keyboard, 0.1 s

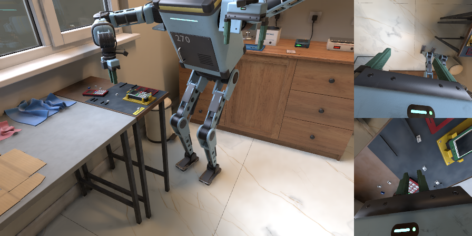R -345 461 1146, 1 100 -1, 64 -1 -77, 22. L 215 194 790, 0 100 0, -76 0 65, 110. Base. Camera 1288, -1 52 85, 100 3 0

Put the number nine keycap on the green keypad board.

R> a15 f4 w8 e10
